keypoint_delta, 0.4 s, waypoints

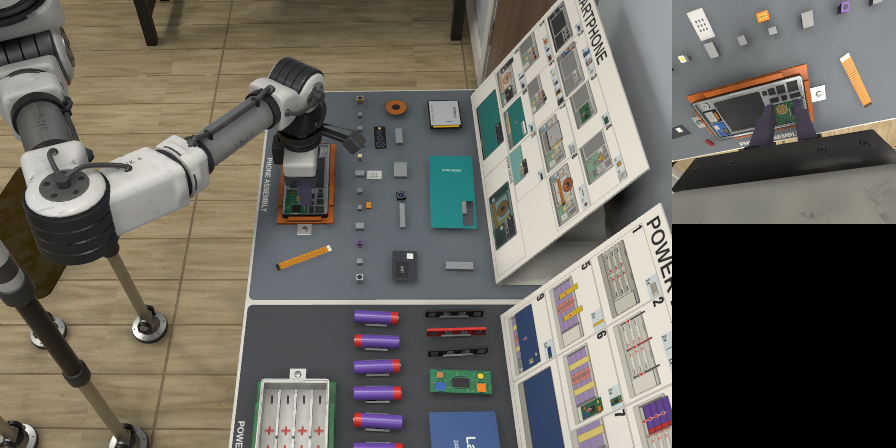R -83 898 768, -1 100 -1, -4 -1 -100, 26. Base. Camera 936, -3 79 61, 100 4 0

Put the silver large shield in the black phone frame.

R606500558499501505500501496 B500500500
